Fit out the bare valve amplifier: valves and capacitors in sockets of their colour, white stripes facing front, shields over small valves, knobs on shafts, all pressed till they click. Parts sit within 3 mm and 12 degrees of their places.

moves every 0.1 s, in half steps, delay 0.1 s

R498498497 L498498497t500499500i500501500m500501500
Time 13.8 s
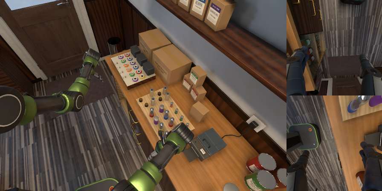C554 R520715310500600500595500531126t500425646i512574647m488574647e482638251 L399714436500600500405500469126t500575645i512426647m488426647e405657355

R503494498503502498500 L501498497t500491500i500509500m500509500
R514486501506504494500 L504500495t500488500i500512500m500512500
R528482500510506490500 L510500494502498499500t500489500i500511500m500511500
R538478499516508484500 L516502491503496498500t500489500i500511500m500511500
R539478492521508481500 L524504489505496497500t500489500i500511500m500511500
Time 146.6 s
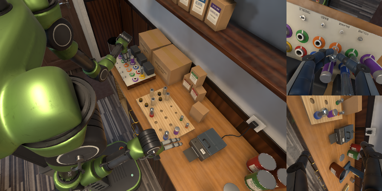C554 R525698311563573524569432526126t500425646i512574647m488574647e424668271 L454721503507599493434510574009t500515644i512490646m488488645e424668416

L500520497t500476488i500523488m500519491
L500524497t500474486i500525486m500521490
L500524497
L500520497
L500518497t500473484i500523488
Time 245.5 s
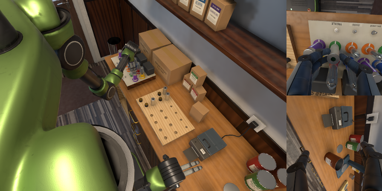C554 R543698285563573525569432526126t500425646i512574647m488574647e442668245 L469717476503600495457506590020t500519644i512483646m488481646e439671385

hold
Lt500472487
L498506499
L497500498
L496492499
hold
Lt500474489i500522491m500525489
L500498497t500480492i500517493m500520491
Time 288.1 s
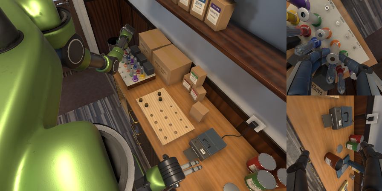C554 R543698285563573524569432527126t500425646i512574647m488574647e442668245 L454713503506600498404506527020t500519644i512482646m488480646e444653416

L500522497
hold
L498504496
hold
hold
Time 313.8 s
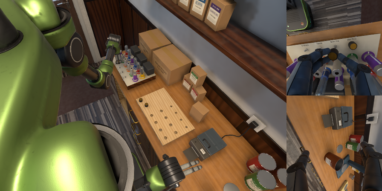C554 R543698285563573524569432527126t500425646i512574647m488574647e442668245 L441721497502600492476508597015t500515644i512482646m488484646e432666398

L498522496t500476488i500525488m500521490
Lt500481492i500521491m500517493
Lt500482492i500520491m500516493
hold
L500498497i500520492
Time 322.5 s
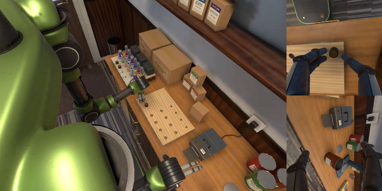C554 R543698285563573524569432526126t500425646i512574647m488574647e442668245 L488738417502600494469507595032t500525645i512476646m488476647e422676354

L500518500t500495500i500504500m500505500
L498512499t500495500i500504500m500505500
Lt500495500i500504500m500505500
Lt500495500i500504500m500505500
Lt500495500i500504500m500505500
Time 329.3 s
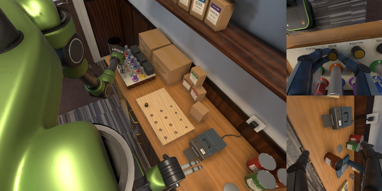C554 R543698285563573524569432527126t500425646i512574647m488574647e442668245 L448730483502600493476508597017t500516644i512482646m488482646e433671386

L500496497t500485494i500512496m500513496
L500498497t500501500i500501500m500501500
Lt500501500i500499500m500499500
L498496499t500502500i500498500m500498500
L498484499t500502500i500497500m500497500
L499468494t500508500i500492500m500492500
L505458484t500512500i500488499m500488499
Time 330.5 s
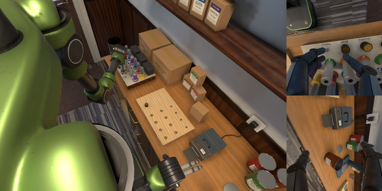C554 R543698285563573524569432527126t500425646i512574647m488574647e442668245 L454722470502600494476507597043t500530646i512470646m488470647e432674375

L554506377
L555510375
L555510375
L554512377
L556510378
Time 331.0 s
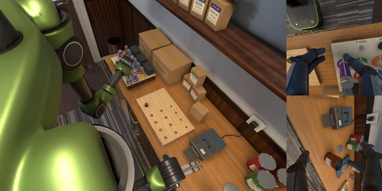C554 R543698285563573524569432526126t500425646i512574647m488574647e442668245 L468724441502600494476506597044t500531646i512470646m488470647e426676356

L560510379
L566510381
L571512385
L580512395
L588512409
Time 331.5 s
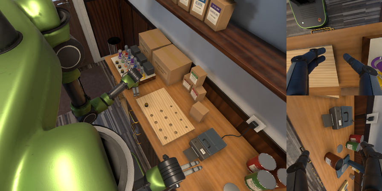C554 R543698285563573524569432526126t500425646i512574647m488574647e442668245 L481726418502600495476506597044t500531646i512470646m488470647e418675350

L588512424
L583516441
L563524458
L541532474
L521534486
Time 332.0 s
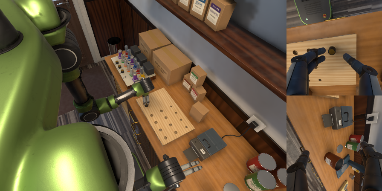C554 R543698285563574524569432526126t500425646i512574647m488574647e442668245 L497730406501600494476506597044t500531646i512470646m488470647e422676355

L508530493
L501520498
hold
hold
hold
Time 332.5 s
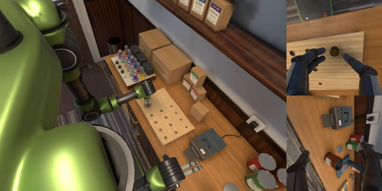C554 R543698285563573524569432526126t500425646i512574647m488574647e442668245 L498735406502600494476507597044t500531646i512470646m488470647e423676356

hold
hold
L497500500
hold
L499500502
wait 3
L498504499t500496500i500504500m500504500
L498510499t500495500i500505500m500505500
L500518497t500495500m500505500
L501522498t500495500i500505500m500505500
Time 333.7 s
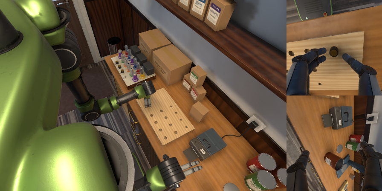C554 R543698285563573524569432526126t500425646i512574647m488574647e442668245 L498736406502600494476507597036t500527646i512474646m488474647e423676356

L500522500t500495500i500505500m500505500
L500518500t500495500i500505500m500505500
L498512499t500495500i500505500m500505500
Lt500495500i500505500m500505500
Lt500495500i500505500m500505500
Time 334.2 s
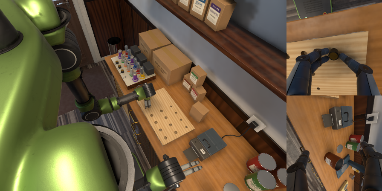C554 R543698285563573524569432526126t500425646i512574647m488574647e442668245 L499740406502600494476507597023t500520646i512480646m488481647e424676356

Lt500499500i500500501m500505500
Lt500498500i500501500m500501500
L497498500t500487494i500510496m500509496
L495488503t500476488i500519492m500517492
L491476511
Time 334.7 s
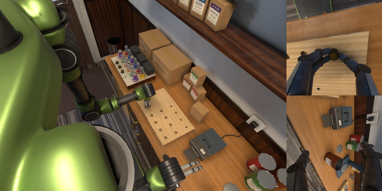C554 R543698285563573524569432526126t500425646i512574647m488574647e442668245 L498740406502600494476507597016t500516644i512482646m488484646e423676356

L479466529t500479490i500519492m500517493
L463466550m500518493
L447464573t500479490i500520492m500519492
L435464592t500478490
L428464601i500521491
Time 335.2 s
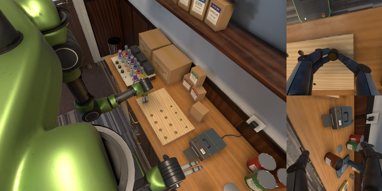C554 R543698285563573525569432526126t500425646i512574647m488574647e442668245 L492733416502600493476507597016t500516644i512482646m488484646e423676355

L426464607t500475487i500523489m500522490
L424466609t500472485i500526488m500524489
L423466610
L423466610
L423466607
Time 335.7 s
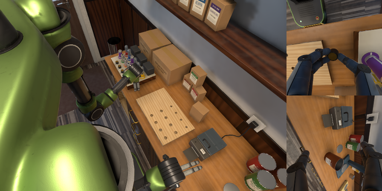C554 R543698285563573525569432526126t500425646i512574647m488574647e442668245 L476726439502600493476508597015t500515644i512482646m488484646e427676358

L424466609
L427468605
L433474595
L441482581
L454496561
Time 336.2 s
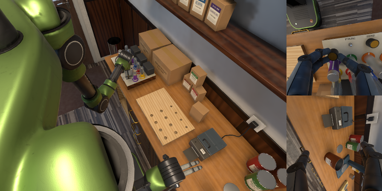C554 R543698285563573525569432526126t500425646i512574647m488574647e442668245 L459719463502600493476507597015t500515644i512482646m488484646e432675370

L468510541
L483520522
L491526508
L497518500
hold
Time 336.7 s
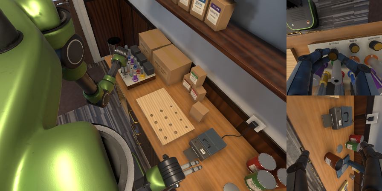C554 R543698285563573524569432526126t500425646i512574647m488574647e442668245 L455723469502600493476507597015t500515644i512482646m488484646e432674374

hold
hold
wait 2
L501508498t500473486m500525488
L504516498
L504520498
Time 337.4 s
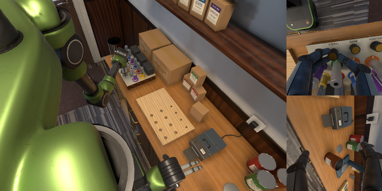C554 R543698285563573524569432526126t500425646i512574647m488574647e442668245 L455724469502600493476507597015t500515644i512482646m488484646e432674374

L503516500
L500514500
L498512499
hold
hold
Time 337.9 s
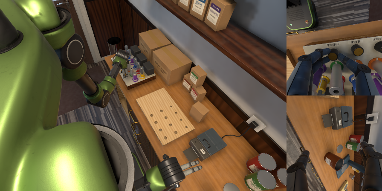C554 R543698285563573524569432526126t500425646i512574647m488574647e442668245 L456728469502600493476507597015t500515644i512482646m488484646e432674374

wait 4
L500498497
Li500527487
hold
hold
L500504497
L498510499
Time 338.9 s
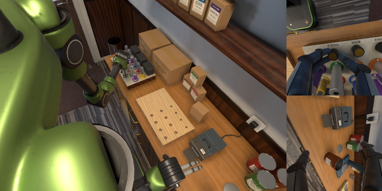C554 R543698285563573524569432526126t500425646i512574647m488574647e442668245 L456729469502600493476507597015t500516644i512482646m488484646e432674374

L498516499
L498518499
L498518499
L498522499
L498522499499500502500
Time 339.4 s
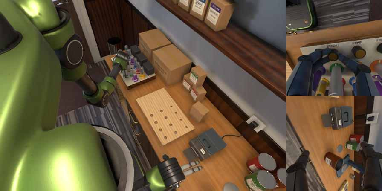C554 R543698285563573525569432526126t500425646i512574647m488574647e442668245 L456731469502600494476506597015t500516644i512483646m488484646e432674374

hold
Lt500471484i500524490m500523490
hold
hold
L498506496
L498494496
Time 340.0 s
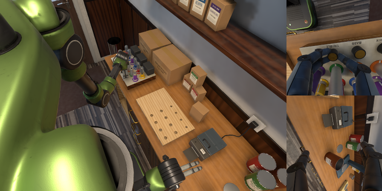C554 R543699285563573525569432526126t500425646i512574647m488574647e442668245 L456731469502600493476507597015t500515644i512482646m488484646e432674374

L500492497
hold
hold
hold
L498496496t500478490i500519493m500518493
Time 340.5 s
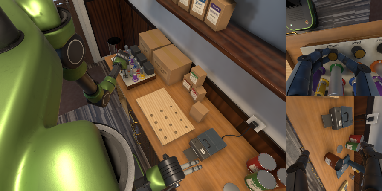C554 R543698285563573524569432527126t500425646i512574647m488574647e442668245 L456730469501600493476507597015t500515644i512482646m488484646e432674374

L500500497t500492497i500507498m500506498
Lt500501500i500499500m500499500
L498496499t500502500i500498500m500498500
L498484499t500502500i500497500m500497500
L498470499t500503499i500496500m500496500
L495448496t500513500i500488500m500487500
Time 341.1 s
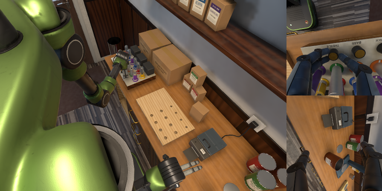C554 R543698285563573524569432526126t500425646i512574647m488574647e442668245 L456728469501600493476507597023t500519644i512479646m488480646e432674374

L491430493503500500500t500514501i500488500m500487500
L480412487504500501500i500491500
L468402480506500502500t500505501m500495500
L457404474506500502500
L451414472506500502500
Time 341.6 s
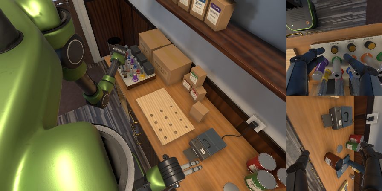C554 R543698285563573524569432526126t500425646i512574647m488574647e442668245 L452712467501600496476504597049t500533645i512467646m488468646e431675371

L453428473506500502500t500501500
L459442478
L470456484
L479470488502500501500
L488482493
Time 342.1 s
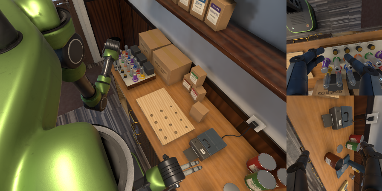C554 R543698285563573524569432526126t500425646i512574647m488574647e442668245 L443699463500600500476500597050t500534646i512467646m488467646e429675368

L494492495
hold
hold
hold
hold
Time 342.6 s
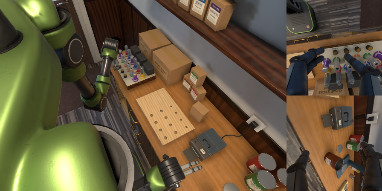C554 R543698285563573524569432526126t500425646i512574647m488574647e442668245 L442697462500600500476500597050t500534646i512467646m488467646e429675368

hold
hold
hold
hold
hold
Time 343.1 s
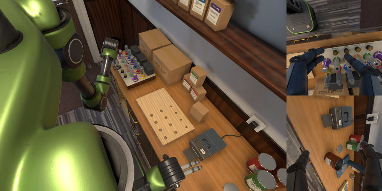C554 R543698285563573524569432526126t500425646i512574647m488574647e442668245 L442697462500600500476500597050t500534646i512467646m488467646e429675368

done
